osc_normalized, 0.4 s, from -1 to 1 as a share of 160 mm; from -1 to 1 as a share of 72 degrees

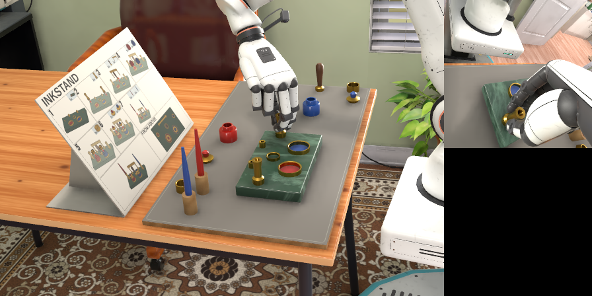R 470 -33 819, 0 0 -100, -76 65 0, 8, tips 21 50 177, 34 80 179, 9 79 178, -15 60 80, -31 59 72. Camera -6 1199 1513, 40 -77 -50, -91 -41 -8

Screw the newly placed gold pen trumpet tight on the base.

[-0.003, 0.002, 0.001, 0.000, 0.001, 0.251, 0.76, 0.002, -0.034, 0.002, 0.002, 0.037, -0.002, 0.000, 0.042, -0.001, 0.001, -0.001, 0.013, 0.001, -0.006, 0.013]
